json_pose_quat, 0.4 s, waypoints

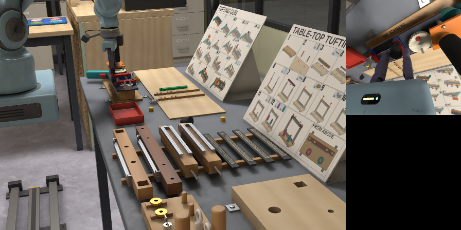R 389 224 862, 1 2 -100, 27 96 2, 31. Base. Camera 177 -1373 1218, 24 91 -33, 96 -27 -4
{"arm": {"position": [0.389, 0.224, 0.862], "rotation": [0.005, 0.137, 0.990, 0.008], "gripper": 0.031}, "base": [0.000, 0.000, 0.000]}

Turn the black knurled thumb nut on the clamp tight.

{"arm": {"position": [0.376, 0.221, 0.862], "rotation": [0.003, -0.337, 0.942, 0.006]}}
